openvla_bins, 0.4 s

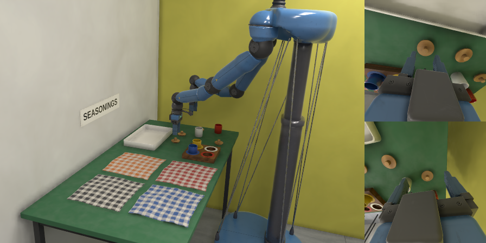R 77 -72 2378, -4 95 31, 29 -29 91, 94. L -39 66 2154, -4 95 32, 29 -29 91, 46. Base. Camera 1614, 4 -95 -31

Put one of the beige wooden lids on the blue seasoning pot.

128 132 130 128 128 128 255 128 133 130 128 128 128 126 128 128 128
